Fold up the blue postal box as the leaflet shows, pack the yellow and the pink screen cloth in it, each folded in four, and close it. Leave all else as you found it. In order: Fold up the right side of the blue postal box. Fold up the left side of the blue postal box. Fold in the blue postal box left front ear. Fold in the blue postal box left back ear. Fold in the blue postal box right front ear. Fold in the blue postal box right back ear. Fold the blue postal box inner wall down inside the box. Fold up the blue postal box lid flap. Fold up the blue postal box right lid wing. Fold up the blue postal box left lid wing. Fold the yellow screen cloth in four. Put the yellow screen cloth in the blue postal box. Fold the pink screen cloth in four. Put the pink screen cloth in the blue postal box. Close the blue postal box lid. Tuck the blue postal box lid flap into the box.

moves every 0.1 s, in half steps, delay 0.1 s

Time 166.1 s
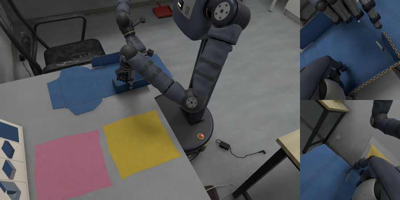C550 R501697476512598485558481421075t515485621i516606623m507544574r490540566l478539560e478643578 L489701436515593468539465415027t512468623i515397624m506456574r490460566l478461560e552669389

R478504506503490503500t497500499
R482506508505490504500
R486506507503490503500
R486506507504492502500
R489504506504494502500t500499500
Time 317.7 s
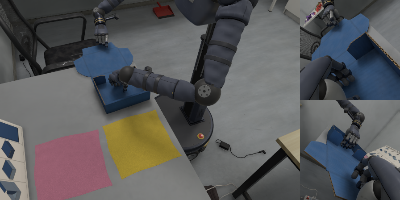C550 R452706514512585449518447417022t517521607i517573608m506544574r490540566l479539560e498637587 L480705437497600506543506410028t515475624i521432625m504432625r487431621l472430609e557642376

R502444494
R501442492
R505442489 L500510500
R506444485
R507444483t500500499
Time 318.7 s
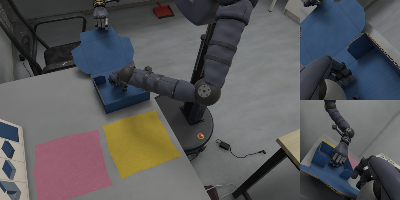C550 R457675505512585449518448417022t517521606i517573608m506544574r490540566l479539560e497622599 L480705437497600506543506410028t515475624i521432625m504432625r487431621l472430609e557643376

R513450468 L503510499
R514452465502500501500
R515454463504500502500
R515456463
R516460461503500499500
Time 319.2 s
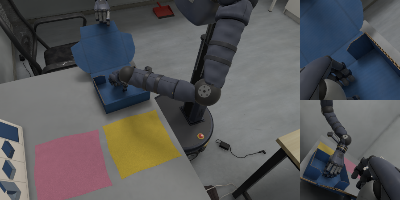C550 R461662496510587451519450415022t517521606i517573608m506544574r490540566l479539560e495617600 L480705437497600506543506410027t515474625i521432625m504432625r487431621l472430609e557643376

R518462460504500500500
R520462456504500502500
R521464454504500502500t499501499
R519466454504500500500e473494481
R521468453504500500500e472494478
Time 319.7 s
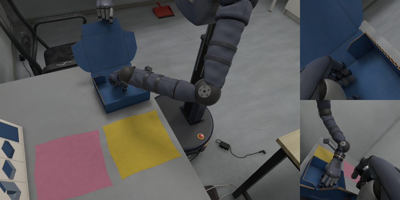C550 R466652484510589455519454413022t516521606i517573608m506544574r490540566l479539560e489616596 L480705437497600506543506410027t515474625i521432625m504432625r487431621l472430609e557642376

R521472453504500502500t500501500e471496475 Lt499501500
R522474451504500502500e471504471
R521476448504500502500e469506466
R524478447504500502500
R524480447504500500500
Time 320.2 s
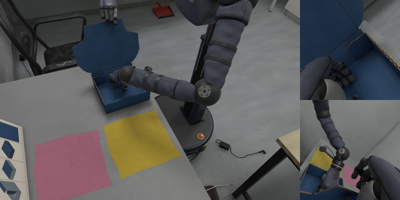C550 R473644469509591459520458411021t516522606i517573608m506544574r490540566l479539560e481617587 L480705437497600506543506410028t515474624i521432625m504432625r487431621l472430609e557643376

R524486447506500500500t501500500
R524490447506500502500
R524492445506500502500 Lt499501500
R524494445508500501500
R524496445508500501500
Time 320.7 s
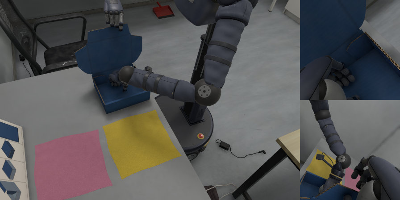C550 R480642456508593465521464409021t517522606i517573608m506544574r490540566l479539560e472619572 L480705437497600506543506410028t515475624i521432625m504432625r487431621l472430609e557643376

R524498445510502502500
R525504443514502503500t500500501
R525508443516500504500
R524512445517500505500
R524516447517500505500
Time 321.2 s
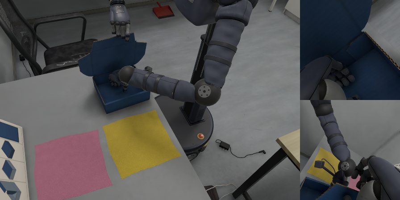C550 R487644440505598479521479405022t517521607i517573608m506544574r490540566l479539560e465620551 L480705437497600506543507410028t515474624i521432625m504432625r487431621l472430609e557643376

R522516451514500503500
R519516458512500503500t500500499
R512514470507500503500t500501499
R508510481506500502500
R504504491 Lt499502501
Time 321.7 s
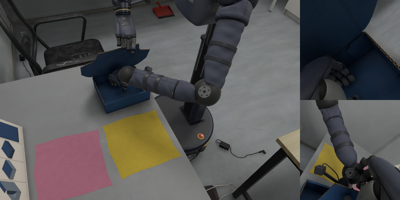C550 R491647432503599488522488403022t517521606i517573608m506544574r490540566l479539560e464620536 L480705437497600506543507410027t515474624i521432625m504432625r487431621l472430609e557643376

hold
R498502499
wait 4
R496502498
hold
hold
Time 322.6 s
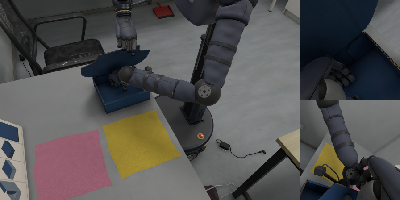C550 R491647431502599488522488403022t517521606i517573608m506544574r490540566l479539560e464620535 L480705437497600506543507410028t515475624i521432625m504432625r487431621l472430609e557643376

hold
R494498509498500499500
R488492519494500498500
R483486532490500498500
R478482545486500497500
R472482558483500495500
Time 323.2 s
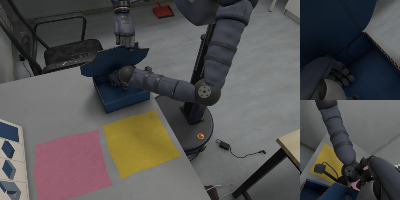C550 R489645437503598483521482404022t517521606i517573608m506544574r490540566l479539560e464620546 L480705437497600506543507410027t515474624i521432625m504432625r487431621l472430609e557643376

R467484564479500494500 Lt500503500
R466490568481500494500e527494604
R466496568483500495500e531488599
R467502566486500497500
R467508566490500498500 Lt499502501
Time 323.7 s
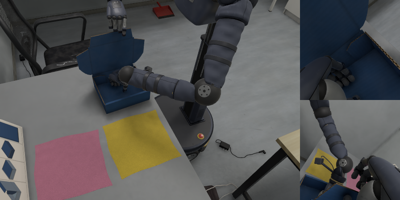C550 R480642455508593465520464409022t517521606i517573608m506544574r490540566l479539560e472618573 L480705437497600506543507410028t515475624i521432625m504432625r487431621l472430609e557642376

R467512564492498499500
R467514564493498497500
R466520564494500498500
R466526562494500498500
R469530561494500498500
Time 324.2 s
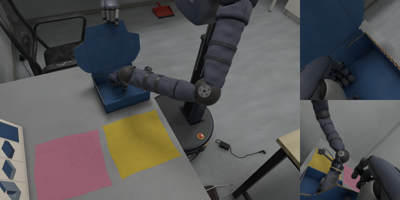C550 R471645473509590458520457412022t517522606i517573608m506544574r490540566l479539560e483616590 L480705437497600506543507410028t515475624i521432625m504432625r487431621l472430609e557642376

R470534559496500498500
R472538558496500498500
R473542556494500498500
R472546553
R473548552496500500500
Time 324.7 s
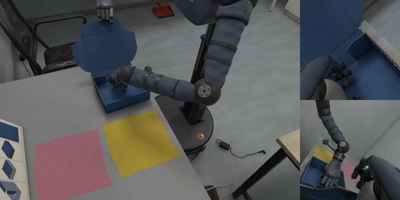C550 R464655489511588453518452414021t517522606i517573608m506544574r490540566l479539560e492616598 L480705437497600506543507410028t515475624i521432625m504432625r487431621l472430609e557642376

R473550550496500500500e517504511
R477554547496500498500e512506507
R478558543496500498500
R480560539
R481562536498498499500
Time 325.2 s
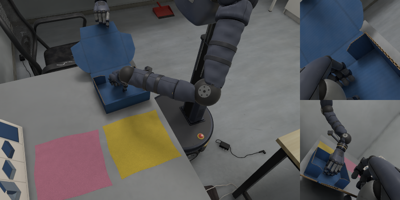C550 R458670502511586449518448416021t517522606i517573608m506544574r490540566l479539560e497620600 L480705437497600506543507410028t515475624i521432625m504432625r487431621l472430609e557643376

R482564534498498499500
R484566528498500499500 Lt499502500
R486568524
R488570523e498528478
R490572520
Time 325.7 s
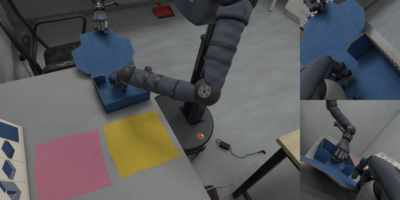C550 R454688510512584448518446418021t517522606i517573608m506544574r490540566l479539560e498628595 L480705437497600506543507410028t515475624i521432625m504432625r487431621l472430609e557643376

R492572514
R494572509 Lt499502501
R496566505
R497558503
R497542501 Lt500501501
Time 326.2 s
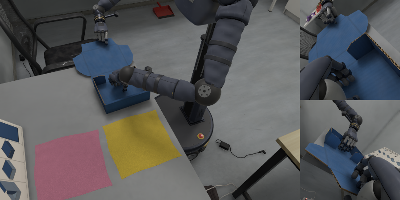C550 R452708514512584448518446418021t517522606i517573608m506544574r490540566l479539560e497638585 L480705437497600506543507410028t515475624i521432625m504432625r487431621l472430609e557642376

R498528499
R500514500
hold
hold
Lt499502500
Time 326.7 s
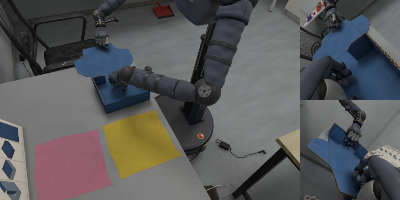C550 R452712514511585448519447417021t517522606i517573607m506544574r490540566l479539560e497640583 L480705437497600506543507410028t515474625i521432625m504432625r487431621l472430609e557642376

R498502499 L498500499500500500500
L500498500
L501496503
R500498500 L501484507500498500500t500499499
L497472512498496499500
L493472517498496499500
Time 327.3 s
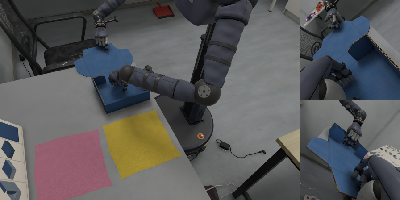C550 R452712514512585448518447417021t517522606i517573607m506544574r490540566l479539560e497640583 L480702438497600505544506411028t515475624i521432625m504432625r487431621l472430609e557642376

L491480522498496499500
L487488527498496499500
L485492533496496498500
L482494538
L479494541498498499500
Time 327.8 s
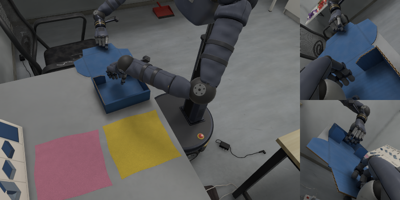C550 R452712514511585448518447417021t517522606i517573607m506544574r490540566l479539560e497640583 L476698447498600503548503412028t515475624i521432625m504432625r487431621l472430609e551643380

L479496541496496498500
L482498540
L482500538497498497500
L482502538497496497500
L481504537496496498500
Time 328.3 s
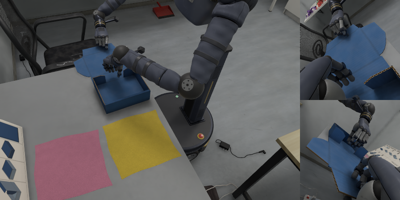C550 R452712514511585448518447417021t517522606i517573607m506544574r490540566l479539560e497640583 L471698457501600500550500413028t515475624i521432625m504432625r487431621l472430609e543645388

L482504538496496498500
L482504538496496498500
L483508536496496498500
L484508534496498498500
L485510533496498498500
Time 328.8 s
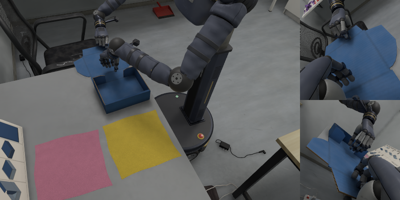C550 R452712514511585448518447417021t517522606i517573607m506544574r490540566l479539560e497640583 L466699467503600497553496415028t515475624i521432625m504432625r487431621l472430609e536647397

L486516529496496498500
L488520523
L493516517
L496510509500498500500
L498506504
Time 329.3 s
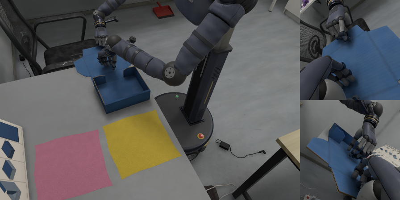C550 R452712514511585448518447417021t517522606i517573607m506544574r490540566l479539560e497640583 L463703473504600494555493417028t515475624i521432625m504432625r487431621l472430609e533648404

hold
L500500500
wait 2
L500504500
L500510500
L500512500
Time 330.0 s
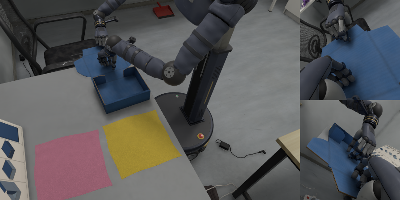C550 R452712514511585448518447417021t517522606i517573607m506544574r490540566l479539560e497640583 L463704474504600495555493417028t515475624i521432625m504432625r487431621l472430609e533648404

L501512498
L502514496
L502516496
L502518496m500499501
L504520495496500498500i500497501
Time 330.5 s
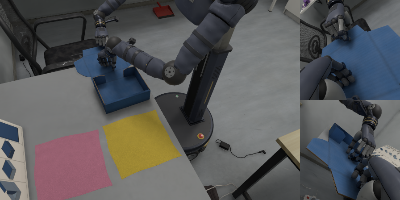C550 R452712514511585448519447417021t517522606i517573607m506544574r490540566l479539560e497640583 L463705474503600496555495417026t515475624i521434624m504433624r487431621l472430609e533649405

Li500496502
L505522493i500495502m500497501
hold
Li499493502m500496501
Lm500496502
Li500492503
hold
Li500491502
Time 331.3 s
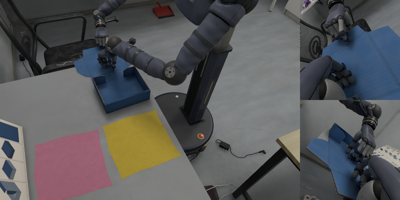C550 R452712514511585448519447417021t517522606i517573607m506544574r490540566l479539560e497640583 L463705475502600496555495417026t515475624i521435625m504432625r487431621l472430609e533649405

Li500490501
R497502501503500499500 Lm500497501
R498500499506500500500 Li500489502
R498498499508500501500 L502522494i500489502
R500498500510500502500 Li500488503m500497502
R500500500514500503500 Li500488502
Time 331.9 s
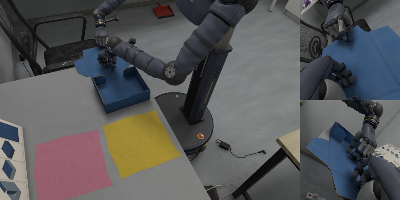C550 R452712514510588453519452414021t517522606i517573607m506544574r490540566l479539560e497638585 L463705474502600496555495417027t515475624i521434625m504432625r487431621l472430609e533649405

R498500499516500504500 Li500487502
R496500498516500502500
R496500498516500502500 Li500486502
R498500499516500504500
R496500498516500504500 Li500485502
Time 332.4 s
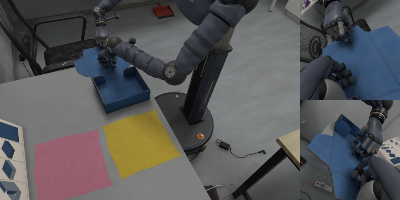C550 R453712514508594466521465409022t517521606i517573607m506544574r490540566l479539560e496634588 L463705474502600496555495417027t515475624i521434625m504432625r487431621l472430609e533649405

R496500498514500502500
R498500499514500502500t500499500 Li500484502
R498500499516500504500t499500500
R498500499516500504500t500501500
R498500499516500502500 Li501483502
